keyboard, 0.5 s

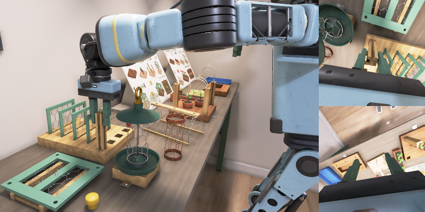R 422 103 1242, 0 100 1, -56 1 -83, 66. L -160 256 612, 0 100 0, -94 0 34, 29. Base. Camera 1225, 1 32 95, 100 -4 0

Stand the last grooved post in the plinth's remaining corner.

L> r18 x29
